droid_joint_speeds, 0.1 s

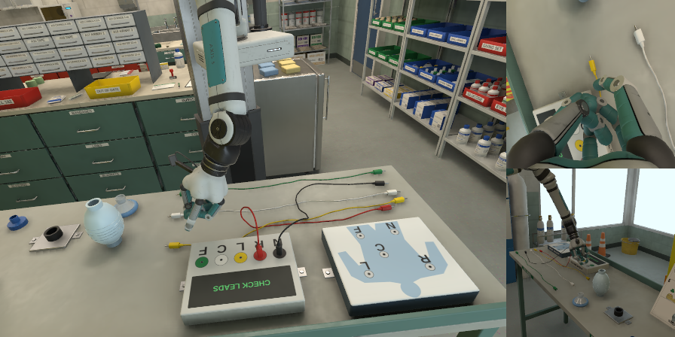R joints 19 61 90 -56 37 -52, 570 -306 929, -7 -50 -86, 12 85 -51, 21, tips 0 31 91, 20 -7 147, -2 -10 126, 7 -12 108, -19 -6 147. Torso joints 877. Base. Camera 1098 -315 1381, -79 27 -54, 38 92 -10

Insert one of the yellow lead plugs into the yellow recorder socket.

[-0.12, 0.40, -0.08, -0.97, 0.41, 0.91, 0.82, 0.000, 0.000, 0.000, 0.000, 0.000, 0.000, 0.000, 0.000, 0.000, 0.000, 0.000, 0.000, 0.000, 0.000, 0.000, 0.000, 0.000, 0.000, 0.00]
